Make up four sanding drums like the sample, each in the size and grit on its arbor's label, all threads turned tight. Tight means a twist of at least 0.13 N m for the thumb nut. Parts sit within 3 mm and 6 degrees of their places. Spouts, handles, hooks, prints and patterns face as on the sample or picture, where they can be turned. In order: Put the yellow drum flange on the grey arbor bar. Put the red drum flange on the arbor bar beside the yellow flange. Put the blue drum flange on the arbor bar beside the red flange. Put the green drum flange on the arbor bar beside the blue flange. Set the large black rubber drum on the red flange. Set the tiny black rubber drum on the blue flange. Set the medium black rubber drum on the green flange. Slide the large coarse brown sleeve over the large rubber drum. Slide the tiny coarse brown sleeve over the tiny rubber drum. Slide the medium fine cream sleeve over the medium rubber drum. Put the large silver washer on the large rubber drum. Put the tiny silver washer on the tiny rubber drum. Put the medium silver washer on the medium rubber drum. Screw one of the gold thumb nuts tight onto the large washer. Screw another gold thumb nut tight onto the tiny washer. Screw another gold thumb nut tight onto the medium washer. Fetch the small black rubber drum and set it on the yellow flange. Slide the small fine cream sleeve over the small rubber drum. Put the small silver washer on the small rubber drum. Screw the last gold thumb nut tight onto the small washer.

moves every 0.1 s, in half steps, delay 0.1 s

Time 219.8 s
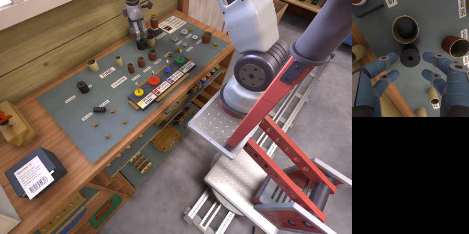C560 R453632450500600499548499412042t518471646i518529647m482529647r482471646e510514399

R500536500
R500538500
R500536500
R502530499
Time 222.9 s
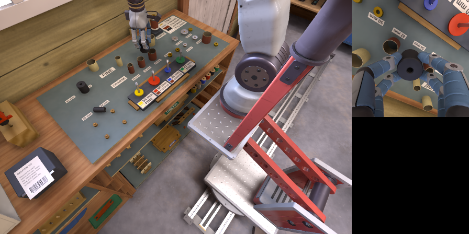C560 R466619413501600500481500402026t519479646i518521646m482520646r482478646e523495377

R535476399497548500500
R533480406497546500500
R531486413497542500500
R524496427499536498500
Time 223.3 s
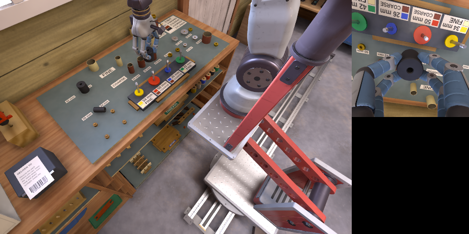C560 R473615393500600500449500414026t519479646i518521646m482520646r482478646e534488365

R519506445499528498500
R511512467500518500500
R505512485498510501500
R500508494
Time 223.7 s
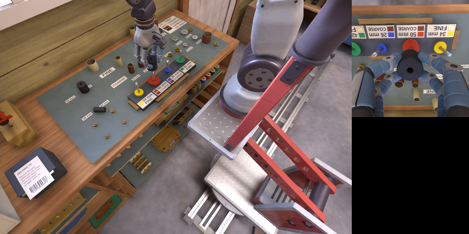C560 R477616382501600500434500425026t519479646i518521646m482520646r482478646e538486359

hold
R500500500
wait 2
R500502500
R500506500
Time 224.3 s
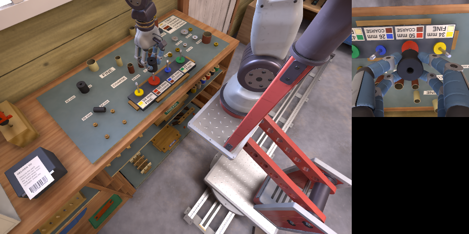C560 R477617382500600499434499425026t519479646i518521646m482520646r482478646e538486359

R500508500
R500508500
R500508500
R500508500
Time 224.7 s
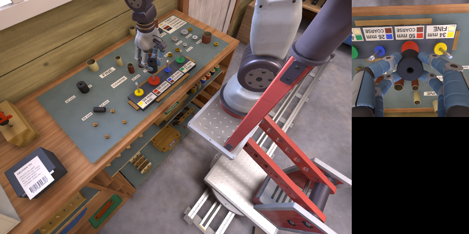C560 R477619382500600499434500425026t519479646i518521646m482520646r482478646e536487360

R500506500
R500506500
R500506500
hold
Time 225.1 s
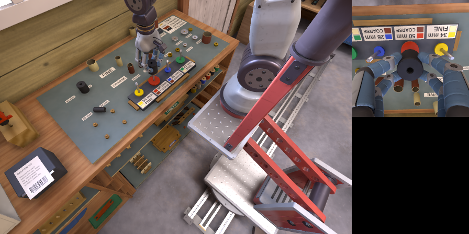C560 R476620382500600499434499425026t519479646i518521646m482520646r482478646e535487360

hold
hold
R500510500
R500524500
R500538500
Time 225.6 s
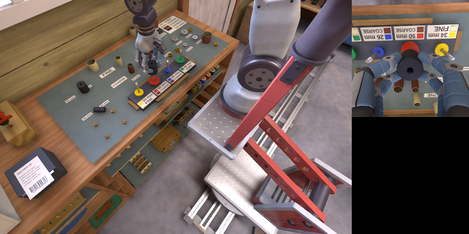C560 R476621382500600499434499425026t519479646i518521646m482520646r482478646e534487361

R500544500
R500544500
R500538500
R500526500
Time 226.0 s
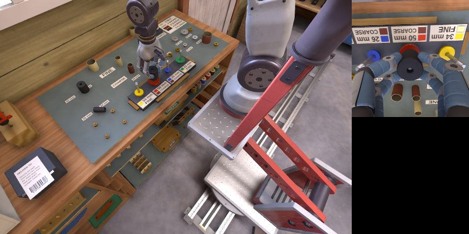C560 R476630382500600499434500425026t519479646i518521646m482520646r482479646e527490363

R500516500
R500508500
R500504500
R500502500
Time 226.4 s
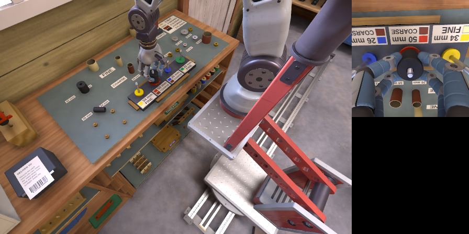C560 R476634382500600499434500425026t519479646i518521646m482520646r482479646e524492365

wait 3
Rt500506498i501491497m501490497r501510497
Rt500501500i500499500m500499500r500501500
Rt500499500i500501500m500501500r500499500
hold
Rt500499500i500500499m500500499r500499500
Ri500501500m500501500
Rt500496500i500503500m500503500r500497500
Ri500504500m500504500r500496500
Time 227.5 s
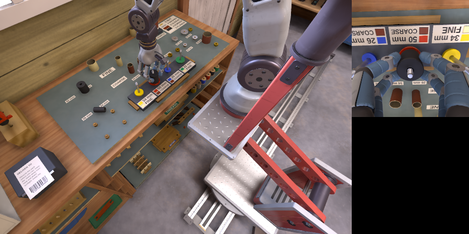C560 R476634382500600499434500425031t519476646i518523646m482523646r482476646e524492365

hold
Rm500503500r500499500
R500492500r500499500
R500476500
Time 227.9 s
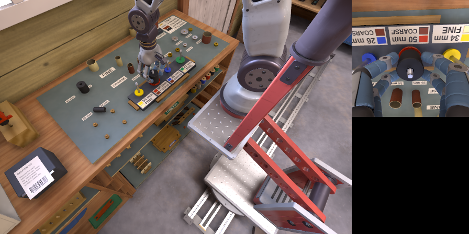C560 R476634382500600499434500425038t519473646i518527646m482527646r482473646e524492365

R499456498503498503500i500501500
R495438494505498509500
R480432483509490523500t499499500
R456440467515476545500
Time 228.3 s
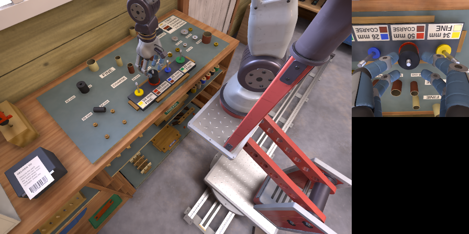C560 R475624381495600502435498424039t519473646i518528646m482527646r482472646e532488361

R436460452517466551500
R424484444515464540500
R417508442512466529500
R415520441511468525500
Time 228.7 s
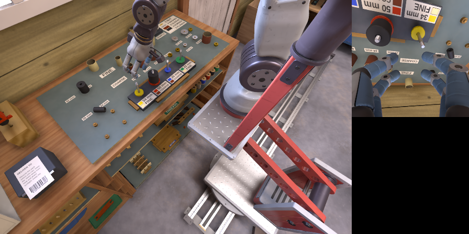C560 R460617372464593508457491410040t518472646i518528646m482528646r482472646e541485355

R417526442511470522500
R418530441509470523500
R420532440509472523500
R418532438509474523500
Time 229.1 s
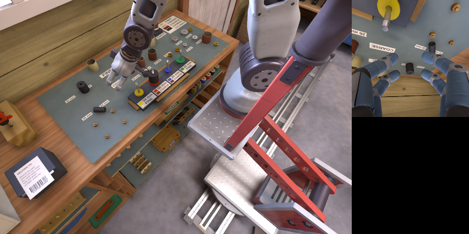C560 R443623360448585505479492403040t518472646i518528646m482528646r482472646e528489353

R421534444509476523500
R430534452508478522500
R442530460507482518500
R457526471506488513500
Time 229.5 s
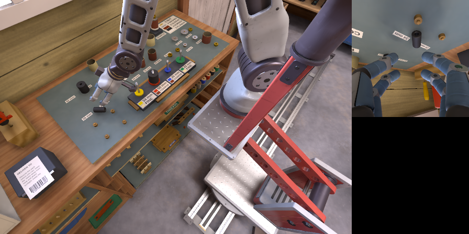C560 R426629349435576500497497400040t518472646i518528646m482528646r482472646e512497349

R473522481504492507500
R487516490501496504500
R495508497
hold
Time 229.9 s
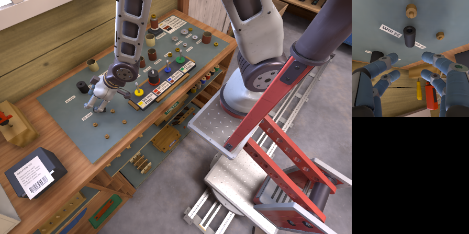C560 R421633345431572499502499400040t518472646i518528646m482528646r482472646e504502347

hold
R500512500m500499500r500501500
R500526500t500504500i500496500m500496500r500504500
R500538500
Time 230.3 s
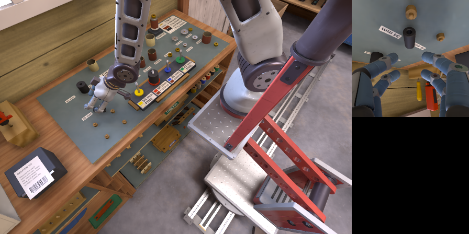C560 R421635345431572499501499400040t518472646i518528646m482527646r482472646e503503347

R503540500t500504501i500496501
R501538502t500501500i500498500m500497500r500503500
R500532500t500506499i500491498m500490498r500510498
R500522500t500501500i500499500m500499500r500500501
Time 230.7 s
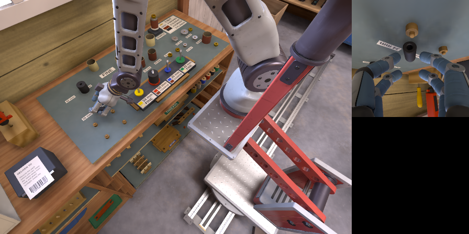C560 R421643345431572499502499400032t518476646i518524646m482523646r482477646e497508347

R500512500m500502501
R500506500r500496501
hold
Rm500501500
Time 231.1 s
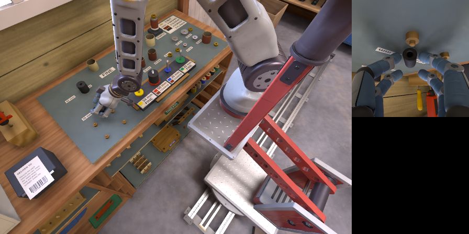C560 R421645345431572499501499400029t518477646i518523646m482523647r482477646e494510347

hold
Rt500501500i500499500m500497500r500502500
Rt500505500i500495500m500494500r500505500
Rt500508500i500492500m500491500r500508500
Rt500510500i500489500m500494500r500510500
Rt501500500i500501500m500494500r500505500
Ri500501500m500495500r500505500
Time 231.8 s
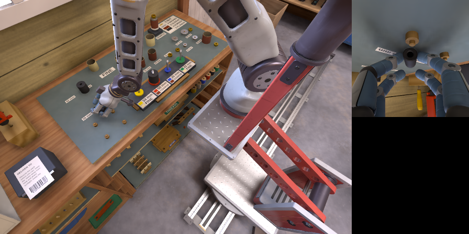C560 R421645345431572499501499400020t518482647i518518647m482516647r482484647e494510346

Rt500507497i500491496m500493497r500505497
Rt500513496i500482494m500487494r500512495
Rt500517494i500477491m500483491r500517492
Rr500513494
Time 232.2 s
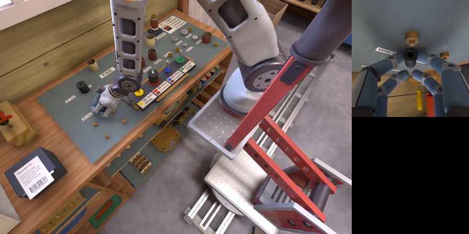C560 R421645345431572499501499400019t518483647i518518647m482508644r482491644e494510346

Ri500478491m500489495
hold
hold
R501488502
R503474503
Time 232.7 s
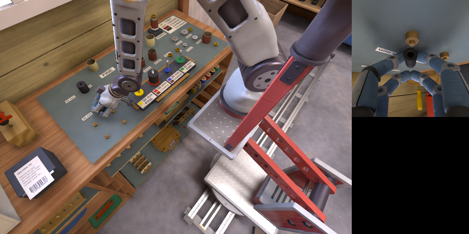C560 R421645345431572499501499400017t519484647i518517647m482505643r482494643e494510346

R511460509500500497500
R520452517500502494500
R534446531500506484500
R548448541499510472500
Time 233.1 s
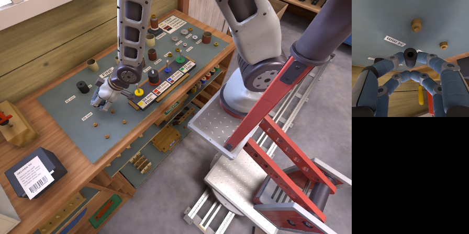C560 R424636348433574499500499400017t519484647i518517647m482505643r482494643e501504348

R556454550500510466500
R557464551500510466500
R550476547500510469500
R540484537499508474500
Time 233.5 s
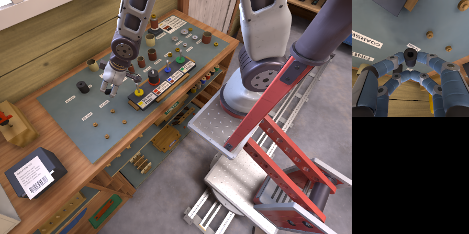C560 R437628358452588503493500400017t519484647i518517647m482505643r482494643e517494352

R535488535497508479500
R540486537496508474500
R550484547496512467500
R558482556496514461500
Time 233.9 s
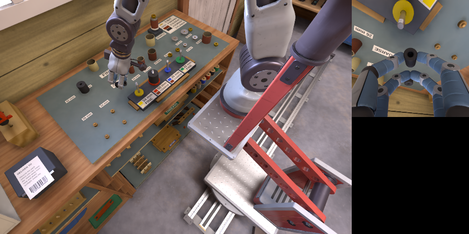C560 R446625365469595503487499401017t519484647i518517647m482505643r482494643e522491354

R562482560493514458500
R561482559492516457500
R561482559491518455500
R562482560489518454500
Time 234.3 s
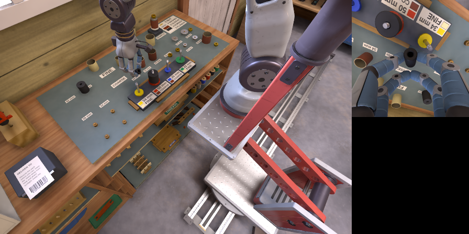C560 R460621377499600500475499403017t519484647i518517647m482505643r482494643e525491359

R562486560487518454500
R562488560485518452500
R563490562481520450500
R561494559478522450500
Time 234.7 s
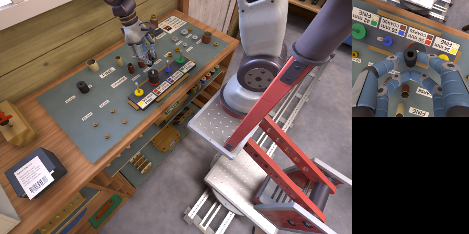C560 R474617390531594487463500407017t519484647i518517647m482505643r482494643e520494368

R557500554477520451500
R547508546479516457500
R535514535483512465500
R523518520486508475500
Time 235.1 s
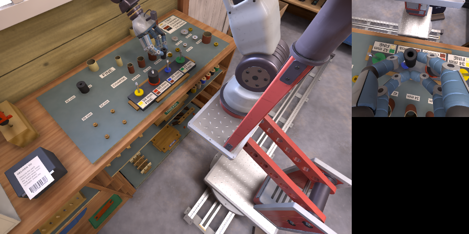C560 R486617400556576467450499413017t519484647i518517647m482505643r482494643e511504382

R511516509493504485500
R504510505
hold
hold
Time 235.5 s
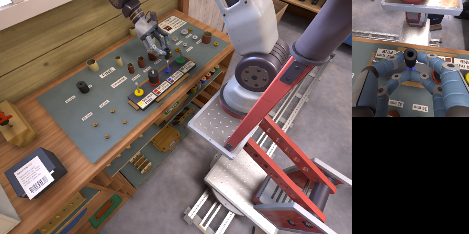C560 R488619402562569462448500415017t519484647i518517647m482505643r482494643e506510388

hold
R500502500
R500506500
R500508500
R500508500
R500508500
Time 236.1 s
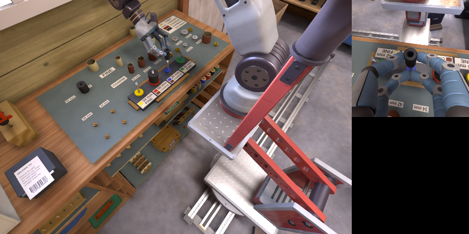C560 R488620402562569462448500415017t519484647i518517647m482505643r482494643e505511388

R500510500
R500510500
R500508500
R500506500
